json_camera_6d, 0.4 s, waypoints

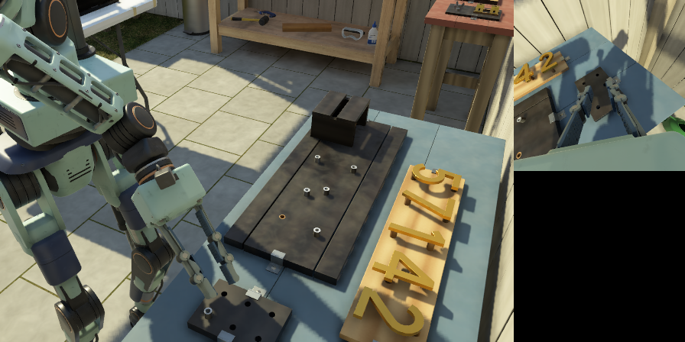R -63 169 719, 52 85 -9, -75 40 -53, 32. Base. Camera 633, 0 -80 -60
{"arm": {"position": [-0.063, 0.169, 0.719], "rotation": [0.417, -0.339, -0.843, -0.747, 0.401, -0.530], "gripper": 0.032}, "base": [0.000, 0.000, 0.000]}

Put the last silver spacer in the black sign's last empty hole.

{"arm": {"position": [-0.082, 0.190, 0.712], "rotation": [0.396, -0.336, -0.855, -0.775, 0.377, -0.507], "gripper": 0.032}, "base": [0.000, 0.000, 0.000]}
